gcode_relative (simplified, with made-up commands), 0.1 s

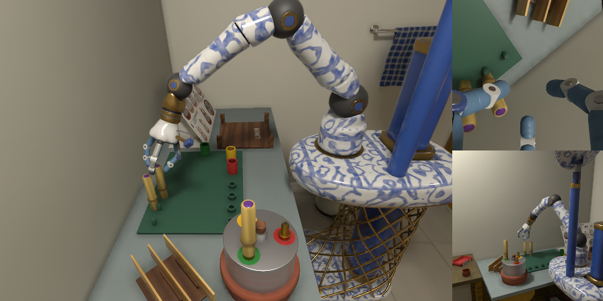R 657 160 240, 35 31 -88, 80 39 46, 47, tips 0 -31 146, 28 16 147, -27 16 147. Camera 396 782 692, 6 -84 -54, -100 -4 -5

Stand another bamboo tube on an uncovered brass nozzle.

G91 G1 X14.9 Y-13.7 Z-7.8 A0.4 B-0.2 C-0.9 S47.3
